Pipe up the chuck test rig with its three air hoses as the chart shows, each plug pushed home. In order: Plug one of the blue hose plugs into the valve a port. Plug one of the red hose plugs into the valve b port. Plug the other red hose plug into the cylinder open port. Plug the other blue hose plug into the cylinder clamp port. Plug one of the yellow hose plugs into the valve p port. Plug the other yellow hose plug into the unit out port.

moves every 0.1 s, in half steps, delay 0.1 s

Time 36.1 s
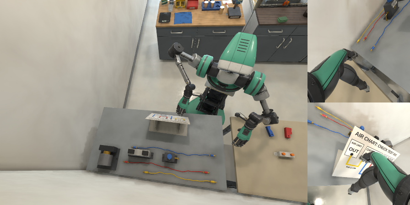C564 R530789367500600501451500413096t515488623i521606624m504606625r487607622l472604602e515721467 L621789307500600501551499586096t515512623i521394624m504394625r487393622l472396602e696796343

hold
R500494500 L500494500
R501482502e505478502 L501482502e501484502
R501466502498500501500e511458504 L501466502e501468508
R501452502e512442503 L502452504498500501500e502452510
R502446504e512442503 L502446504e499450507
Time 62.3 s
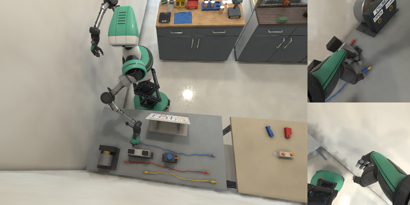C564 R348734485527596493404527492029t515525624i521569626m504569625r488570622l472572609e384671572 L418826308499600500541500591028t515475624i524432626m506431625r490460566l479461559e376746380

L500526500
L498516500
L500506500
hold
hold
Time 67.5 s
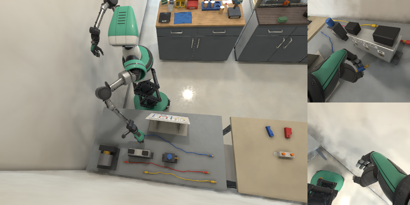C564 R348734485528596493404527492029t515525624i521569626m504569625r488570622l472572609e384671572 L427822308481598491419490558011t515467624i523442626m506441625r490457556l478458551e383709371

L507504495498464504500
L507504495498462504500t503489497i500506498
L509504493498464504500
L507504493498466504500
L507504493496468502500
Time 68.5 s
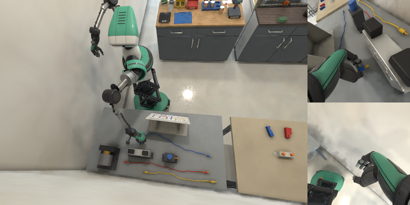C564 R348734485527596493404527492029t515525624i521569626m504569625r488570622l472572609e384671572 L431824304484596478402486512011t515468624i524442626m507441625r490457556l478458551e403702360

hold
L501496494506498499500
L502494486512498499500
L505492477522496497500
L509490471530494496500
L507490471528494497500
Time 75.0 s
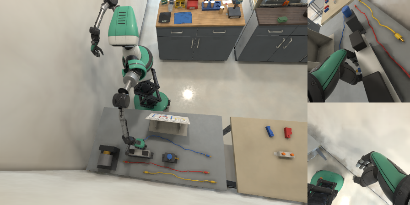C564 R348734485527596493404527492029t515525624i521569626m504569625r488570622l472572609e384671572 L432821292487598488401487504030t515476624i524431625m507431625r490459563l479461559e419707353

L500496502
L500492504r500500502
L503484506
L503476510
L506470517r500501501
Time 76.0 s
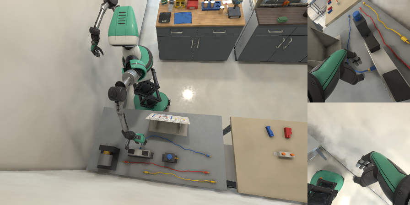C564 R348734485527596494404527492029t515525624i521569626m504569625r488570622l472572609e384671572 L435810301487598488401487504030t515475624i524431625m507431625r490460566l479461560e416694359

L508470535
L505482522
L503492510
hold
hold
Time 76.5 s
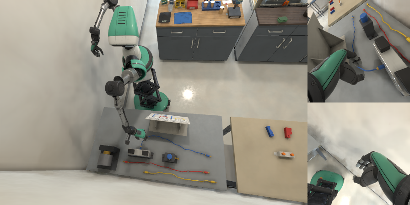C564 R348734485527596493404527492029t515525624i521569626m504569625r488570622l472572609e384671572 L436804308486598487401487504030t515475624i524431625m507431625r490460566l479461560e414685364

hold
L488496503500510498500
L476490505500520498500
L468484506500530496500
L462482504500536496500
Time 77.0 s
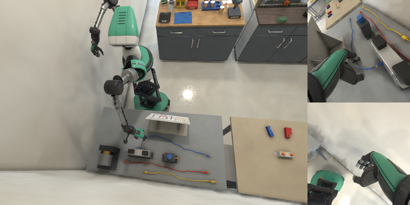C564 R348734485527596493404527492029t515525624i521569626m504569625r488570622l472572609e384671572 L433803308486598488402488514030t515475624i524431625m507431625r490460566l479461560e413684366

L460482503500538496500e479482523
L460482503499538494500e480484522
L462480500499538494500e475486525
L461480497499538494500
L461480493497538494500
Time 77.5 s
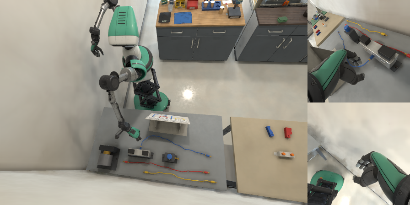C564 R348734485527596494404527492029t515525624i521569626m504569625r488570622l472572609e384671572 L423798309488599492412493547030t515475624i524431625m507431625r490460566l479461560e406680372

L461482491495538493500
L462482488495538493500
L462482484495538493500
L465482478493538493500
L467482474491536491500
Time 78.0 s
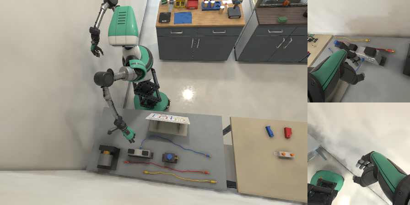C564 R348734485527596493404527492029t515525624i521569626m504569625r488570622l472572609e384671572 L413793305493599492433501574030t515475624i524431625m507431625r490460566l479461560e396680379

L468480470489536491500
L470482465489536491500
L469484461489534491500
L469486457487534491500
L470490449487536493500
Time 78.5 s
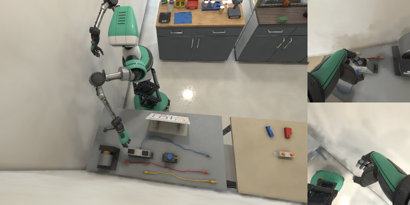C564 R348734485527596493404527492029t515525624i521569626m504569625r488570622l472572609e384671572 L405789296497599485461513591030t515475624i524431625m507431625r490460566l479461560e376693389

L471498441489538493500
L473516427493536495500
L476536418500532496500
L486562417512522497500
L495578424520512498500
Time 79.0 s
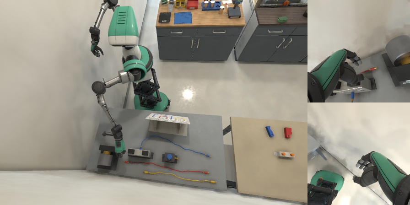C564 R348734485527596493404527492029t515525624i521569626m504569625r488570622l472572609e384671572 L397793279498598482493518598030t515475624i524431625m507431625r490460566l479461560e370715385

L502582431524504497500
L505576441524498497500
L507562453520496498500
L506546467516496498500
L504524481
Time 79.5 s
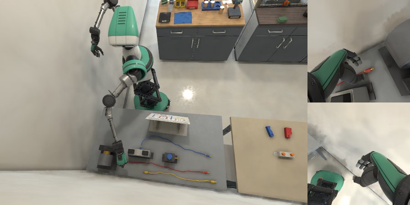C564 R348734485527596493404527492029t515525624i521569626m504569625r488570622l472572609e384671572 L397812266501600503496497600030t515475624i524431625m507431625r490460566l479461560e387730365

L503508492
hold
hold
L500498500500500500500
hold
L502510498
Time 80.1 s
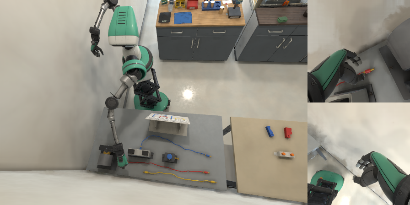C564 R348734485527596493404527492029t515525624i521569626m504569625r488570622l472572609e384671572 L397816264501600506495494600030t515475624i524431625m507431625r490460566l479461560e391735363

L506528497
L508544497
L508552497
L504548498500500502500
L502542500
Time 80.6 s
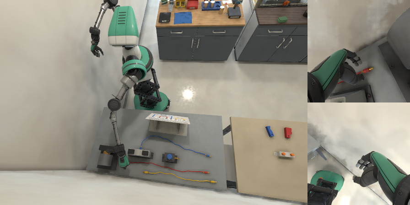C564 R348734485527596493404527492029t515525624i521569626m504569625r488570622l472572609e384671572 L398824263501600506495494600030t515475624i524431625m507431625r490460566l479461560e394742361

L500532500
L500524500
L500514500
hold
hold
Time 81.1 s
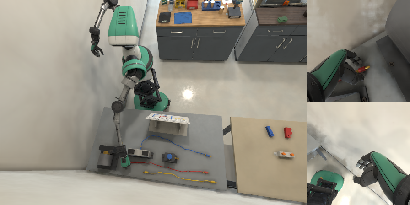C564 R348734485527596493404527492029t515525624i521569626m504569625r488570622l472572609e384671572 L398832263500600507495493600030t515475624i524431625m507431625r490460566l479461560e399748361

hold
Lt500496500i500504500m500504500
hold
Li500504500m500504500
L500500500t500497500i500504500m500504500
Lt500497500i500504500m500504500
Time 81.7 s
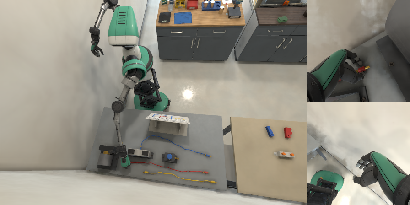C564 R348734485527596493404527492029t515525624i521569626m504569625r488570622l472572609e384671572 L398833263500600507495493600022t515472624i524435625m507435625r490460566l479461560e399748361

Lt500497500i500504500m500504500
Lt500497500i500504500m500504500
Lt500497500i500504500m500504500
Lt500501500i500504500m500499500
Li500505500m500499500
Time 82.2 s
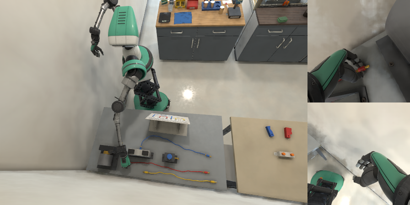C564 R348734485527596493404527492029t515525624i521569626m504569625r488570622l472572609e384671572 L398833263500600507495493600014t516469624i524441625m507440625r490460566l479461560e399748361

Li500505500
Lt500495499i500500499m500503499
Lt501489498i499501499m499505499r500499498l500500498
Lt501485496i499502498m499506498r500500497l501500497
Lt501488497i499505498
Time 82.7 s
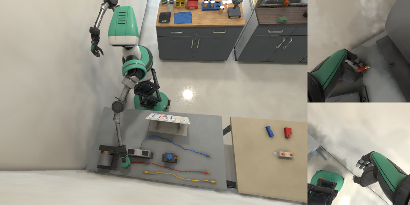C564 R348734485527596493404527492029t515525624i521569626m504569625r488570622l472572609e384671572 L398833263500600507495493600012t515468624i524442625m506440625r490460565l478461559e399748361

Lt500491497r500500497l501499497
Lt500494499i499505499r500500497
Li499504499l500500498
L500496500m500504499r500500497l500500498
L500490500t500492498l500500498
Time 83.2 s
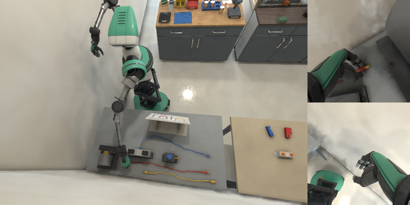C564 R348734485527596493404527492029t515525624i521569626m504569625r488570622l472572609e384671572 L398832263500600507495493600012t515468625i524442625m506441625r491460561l479460555e399748361

L500478500e488474501
L500464502r499499498l500499498
L500454502
L500448502
L500450500m500504498r500499499l500499499
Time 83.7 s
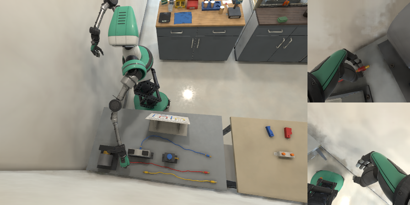C564 R348734485527596493404527492029t515525624i521569626m504569625r488570622l472572609e384671572 L398824263500600506495494600011t515468625i523442625m506440625r490459558l478459552e395742361

L500458500
L500474500
L500488500
hold
hold
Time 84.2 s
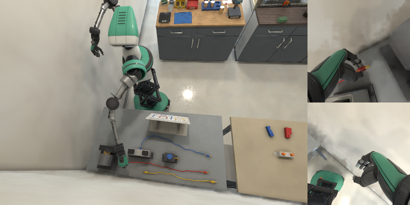C564 R348734485527596493404527492029t515525624i521569626m504569625r488570622l472572609e384671572 L399817263500600506495494600011t515468625i523443625m506440625r490458557l478458551e392736362

hold
L500472498498502502500
L502442496499506506500e500446496
L504416498499508510500
L508406503499506512500
L511400511500504514500
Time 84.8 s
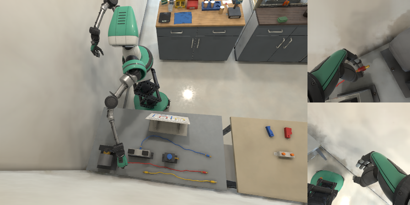C564 R348734485528596493404527492029t515525624i521569626m504569625r488570622l472572609e384671572 L399806262496600506498494600011t515468625i523443625m506440625r490458557l478458551e392727361

L516400520500500516500t501491497r500499499
L524406531500494520500t501490497i499504499m500505498e500414520
L527412543500490520500t501489496i499505498e501412526
L535420554500484520500t501489497
L538426564498480520500m500506497
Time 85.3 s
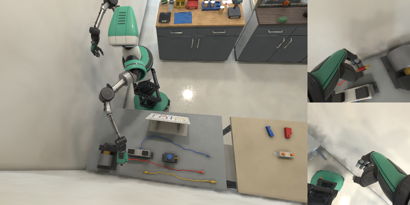C564 R348734485528596494404527492029t515525624i521569626m504569625r488570622l472572609e384671572 L403781268481598504497495600011t515467624i523442625m506440625r490458556l478458551e391705366

L539438572498474520500
L537450576500468518500
L533468577501464512500
L527486571501462506500e471470558
L520504564502462502500
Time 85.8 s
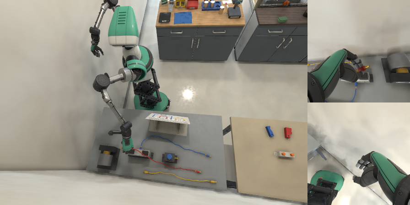C564 R348734485527596494404527492029t515525624i521569626m504569625r488570622l472572609e384671572 L413766286465593494472495596011t515468624i523443625m507441625r490458556l478458551e387688379

L515518559504462500500
L512532551504460498500
L507540545505460495500
L505548540505462493500
L504554534505462493500t502490497i499504499m499505498
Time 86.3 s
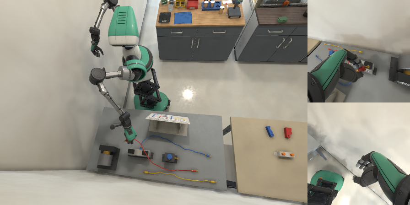C564 R348734485527596494404527492029t515525624i521569626m504569625r488570622l472572609e384671572 L417771301468593484441494580011t515467624i523443625m507441625r490458556l478458551e378688392

L501560528507460495500t502493498i500502499m499504498
L501564524508460497500
L500568518506460497500t501492498i500503499
L499572512506460497500t501493498
L497576508504460500500
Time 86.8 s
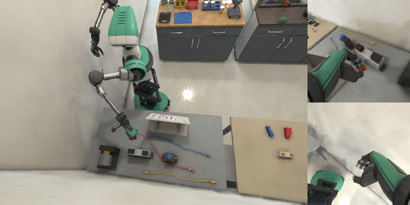C564 R348734485527596493404527492029t515525624i521569626m504569625r488570622l472572609e384671572 L418787307478595479416493554011t515468624i524442625m506441625r490458556l478458551e369701396

L499578506504460500500e478594503
L498582502504460500500
L498584498502460500500
L498584496500462500500t501491498i499504499
L498578496500464502500t501490497m500505498
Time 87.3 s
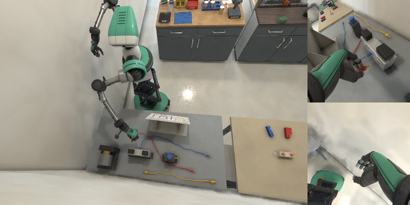C564 R348734485527596493404527492029t515525624i521569626m504569625r488570622l472572609e384671572 L417809308487596476403492521011t515468624i524442625m506441625r490458556l478458551e364728396

L498562496500470502500t501489497i499505499e514552484
L498546498500478500500
L500524500t501493498i499503499m500504499
L500508500
L500498500500500502500
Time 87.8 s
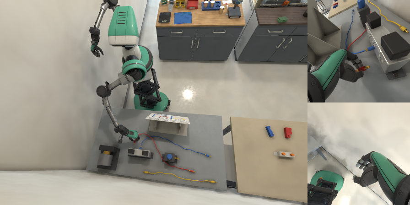C564 R348734485527596493404527492029t515525624i521569626m504569625r488570622l472572609e384671572 L417824308493596474400492499010t515467624i524443625m506441625r490458556l478458551e367742393

hold
hold
L499500494506500499500
L499498488512500499500
L502494480522500495500
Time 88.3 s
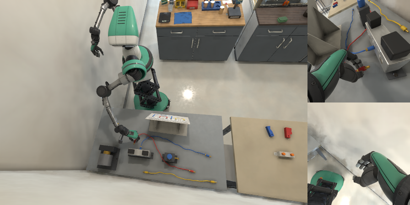C564 R348734485527596493404527492029t515525624i521569626m504569625r488570622l472572609e384671572 L416824307492597475400492498011t515468624i523443625m506441625r490458556l478458551e367742392

L503492473528500495500
L504494469530500495500
L502494470528500497500t501492498
L503494475520500498500
L502496482512500499500t502491498i499504499m500505498
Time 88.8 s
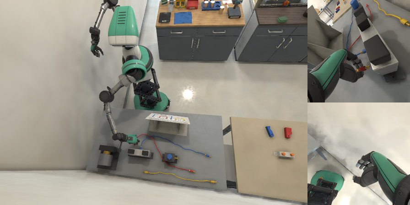C564 R348734485527596493404527492029t515525624i521569626m504569625r488570622l472572609e384671572 L417823302497600498400497497011t515467624i523443625m506441625r490458556l478458551e375744380

L498498484t501493498i499503499m500504498
L498498486
L499498488
L499500490
L499500492
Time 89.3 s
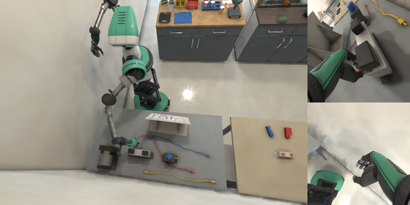C564 R348734485527596493404527492029t515525624i521569626m504569625r488570622l472572609e384671572 L417822298498600504400498497011t515468624i523443625m507441625r490458556l478458551e379745375

hold
L500500498
hold
hold
hold
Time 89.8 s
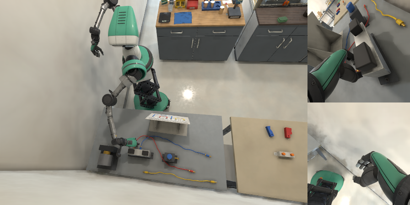C564 R348734485527596493404527492029t515525624i521569626m504569625r488570622l472572609e384671572 L417822297498600503400498497011t515468624i523443625m507441625r490458556l478458551e380745374

L498498498498500500500t503485496i499506498m499507497r500500501l500500501e496494500
L498498498496502498500t504475490i498511495m499512494e493492505
L498498496492506499500t505469486i498514494m499515492
L497498494488508499500t505466484i498517493m499517491r500499499l501500500
L497498492488508499500t505469485i498516493l501500499
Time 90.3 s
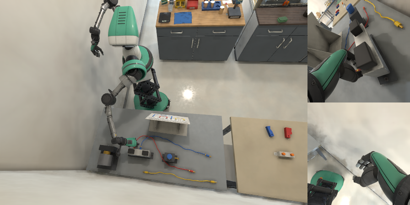C564 R348734485527596493404527492029t515525624i521569626m504569625r488570622l472572609e384671572 L417822296498600499400498499008t515465624i523443625m507441625r490458557l478458552e379744375

L495496489488508499500t505466483i496518492m498518490
L494498485490506501500t506462479i494519491m498520489l500500499
L494500481490506501500t507461478i495520490m498521488
L496500482492506501500
L496500480
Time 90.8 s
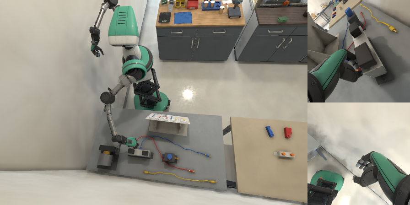C564 R348734486527596493404527492029t515525624i521569626m504569625r488570622l472572609e384671572 L416822295498600491400498505007t514465623i525444625m505442624r490457556l478458551e376744379

L495502478496504500500
L495502476
L495502476t508461477m501519489
L495502476
L496506482
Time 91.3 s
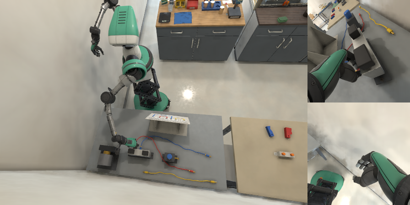C564 R348734486527596493404527492029t515525624i521569626m504569625r488570622l472572609e384671572 L416821293497599490400498506005t510464623i524446624m504442624r490457556l478458551e376745378

Lt511462479i495517492m501519490
hold
hold
Lt509465482i493512494m502516492
Lt506475490i495509496m502512494
